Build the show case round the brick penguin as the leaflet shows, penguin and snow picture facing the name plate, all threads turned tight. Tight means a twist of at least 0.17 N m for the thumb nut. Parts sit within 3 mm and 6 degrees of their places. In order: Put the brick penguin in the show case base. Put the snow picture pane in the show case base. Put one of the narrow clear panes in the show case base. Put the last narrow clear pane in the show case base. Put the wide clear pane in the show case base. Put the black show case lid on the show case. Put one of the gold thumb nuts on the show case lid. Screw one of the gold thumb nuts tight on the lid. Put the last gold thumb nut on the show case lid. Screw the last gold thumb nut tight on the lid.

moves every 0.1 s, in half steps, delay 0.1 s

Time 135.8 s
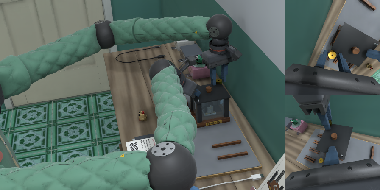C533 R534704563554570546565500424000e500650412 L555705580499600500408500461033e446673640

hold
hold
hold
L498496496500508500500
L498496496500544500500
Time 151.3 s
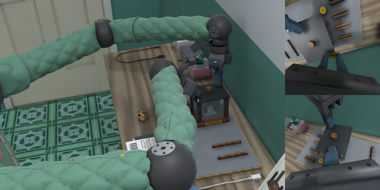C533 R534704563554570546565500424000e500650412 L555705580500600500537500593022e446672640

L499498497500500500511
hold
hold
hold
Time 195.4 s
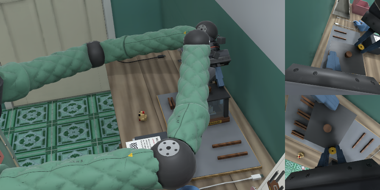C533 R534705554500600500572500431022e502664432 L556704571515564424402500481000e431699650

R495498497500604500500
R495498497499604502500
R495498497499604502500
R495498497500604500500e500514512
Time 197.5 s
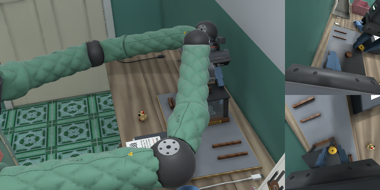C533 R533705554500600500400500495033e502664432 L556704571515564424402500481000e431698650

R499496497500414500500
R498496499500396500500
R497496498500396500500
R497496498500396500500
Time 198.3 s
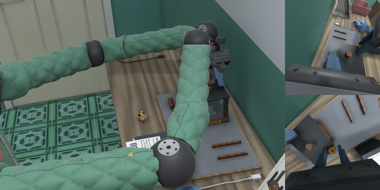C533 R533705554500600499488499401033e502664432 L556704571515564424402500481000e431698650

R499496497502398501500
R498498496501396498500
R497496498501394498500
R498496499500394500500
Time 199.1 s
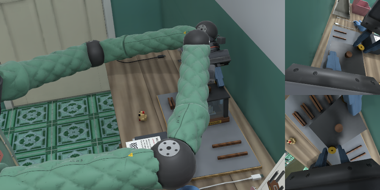C533 R533705554500600500599500487033e502665432 L556704571515564424402500481000e431698650

R497496498500396500500
R498498499500394500500
R498496499500394500500
R499496497500398500500
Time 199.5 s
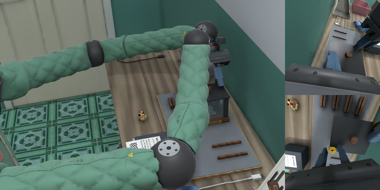C533 R533705554500600500579500561033e502665432 L556704571515564424402500481000e431698650

R499496497500396500500
R497498498500396500500
R497498498500396500500
R499496497500398500500
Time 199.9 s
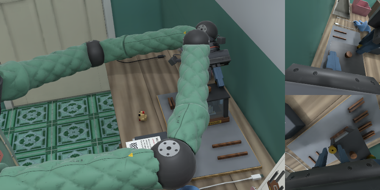C533 R533705554500600500512500599033e502665432 L556704571515564424402500481000e431698650

R499496497500398500500
R498496499500398500500
R498496499500402500500
R497496498500440500500
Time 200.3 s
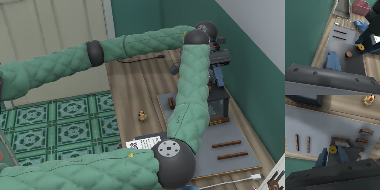C533 R533705554500600500439500579033e502665432 L556704571515564424402500481000e431698650

hold
R499498497
R499498497500500500484
hold
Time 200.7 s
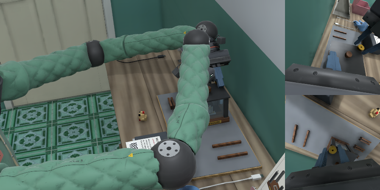C533 R533705554500600500426500567033e502665432 L556704571515564424402500481000e431698650

hold
hold
R499496497500508500500
R499496497500544500500
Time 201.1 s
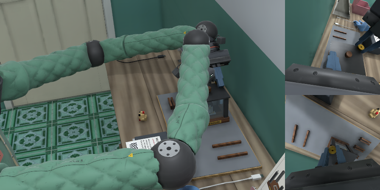C533 R533705554500600500427500568022e502665432 L556704571515564424402500481000e431698650

R499496497500582500500
R499496497500602500500
R499496497500604500500
R499496497500604500500
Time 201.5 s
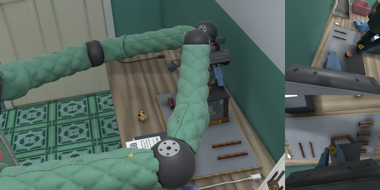C533 R533705554500600500479500598022e502665432 L556704571515564424402500481000e431698650

R498496499500602500500e498514511
R498496499500602500500
R499496497501604498500
R499496497501604498500
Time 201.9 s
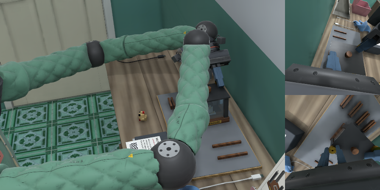C533 R533705554500600500554500584022e502665432 L556704571515564424402500481000e431699650

R499496497500602500500
R499496497500602500500
R498496499500606500500
R499498497500606500500
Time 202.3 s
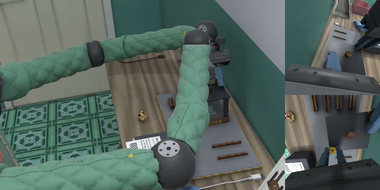C533 R533705554500600500597500523022e502665432 L556704571515564424402500481000e431699650

R499498497500606500500
R499496497500604500500
R499496497500604500500
R498498499500606500500
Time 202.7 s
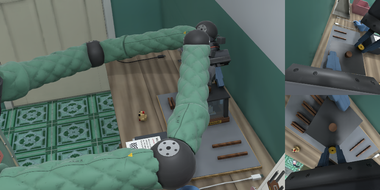C533 R533705554500600500584500446022e502665432 L556704571515564424402500481000e431699650

R498498499500604500500
R498498499500606500500
R499498497500604500500e500514512
R499498497500604500500
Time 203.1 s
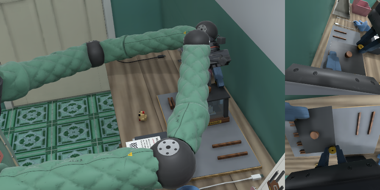C533 R533705554500600500531500405022e502664432 L556704571515564424402500481000e431699650

R498498499500604500500
R498498499500606500500
R498498499500606500500
R498498499500606500500
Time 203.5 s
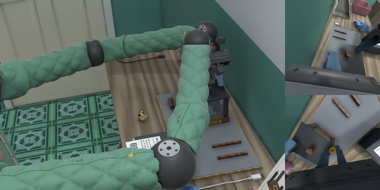C533 R533705554500600500447500415022e502665432 L556704571515564424402500481000e431698650

R498498499500606500500
R498498499500606500500
R498498499500598500500
R499496497500564500500
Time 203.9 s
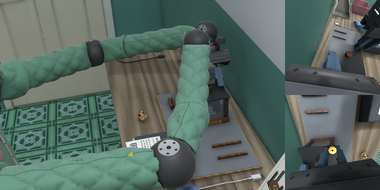C533 R533705554500600500403500477024e502664432 L556704571515564424402500481000e431698650

R499496497
hold
hold
R499496497501500498510
hold
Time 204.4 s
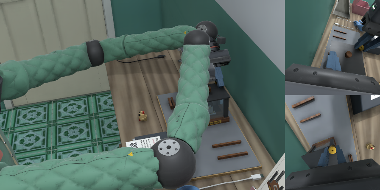C533 R533705554500600500400500495023e502664432 L556704571515564424402500481000e431698650

hold
hold
hold
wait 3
R497480498 L493484500505498499500
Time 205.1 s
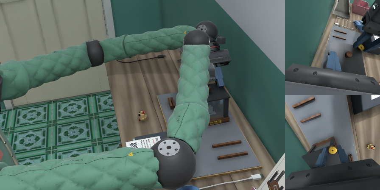C533 R533705554500600500400500495033e502664432 L556704571515564424402500481000e431698650

R497462494501498498500 L488470505508496498540
R498454480505490487500 L476464514515490495500
R497458466509484477500 L465472521524486491500
R496468459509482473500 L457478526529482489500
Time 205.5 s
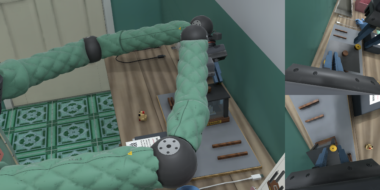C533 R534700552504600502400504492033e502661429 L554700572519568429403503477006e428694653

R499480458510482471500 L458484529531482490500
R501486459513480470500 L460490530530482492500
R500488461512480472500 L461488531530482492500
R498486460512480472500 L460486530531482490500
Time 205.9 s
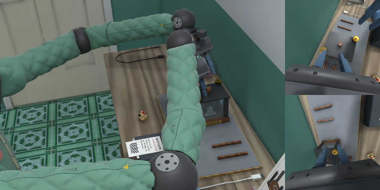C533 R533694543527595513407530478033e501658413 L544697580534581452408519465040e418687660

R497484461510480471500 L460484530529482489500
R496484459510482471500 L457484530529480489500
R496484463511484474500 L457484530531480490500
R498488468510486478500 L457484530531482490500
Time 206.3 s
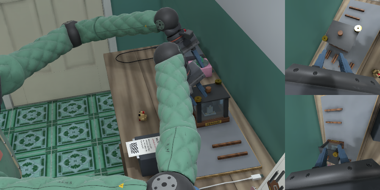C533 R533692534544586525419550469033e499658398 L535694587547585477416535459040e409681666

R496490475507488483500 L457486530530482492500
R497492482504490489500 L458484531528482491500
R498492487502494492500 L461484528526484492500
L465486524525486494500
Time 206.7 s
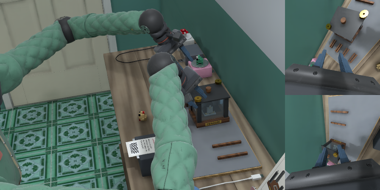C533 R532690530551579533429561465033e497660387 L527692594554584502425550457040e402677669

R499496497501500498500 L471486518519488495500
L480490511514492496500
L487494506508494498500
L493496500
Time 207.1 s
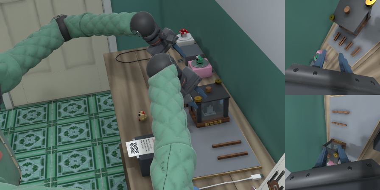C533 R533690530552578533430562465033e496660386 L522690598557581517430558458040e399676670

L497496498503500499500e505498499
Re501500505
hold
hold
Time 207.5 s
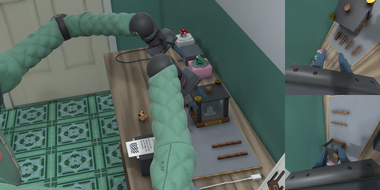C533 R533690530552578533430562465033e496660386 L521690598557580518430559459040e399675670

hold
hold
hold
hold
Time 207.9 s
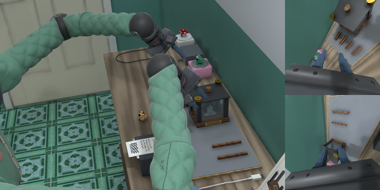C533 R533690530552578533430562465033e496660386 L521690598557580518430559458040e399674670

hold
hold
hold
hold
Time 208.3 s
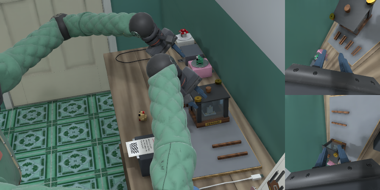C533 R533690530552578533430562465033e496660386 L521690598557580518430559459040e399674670

done
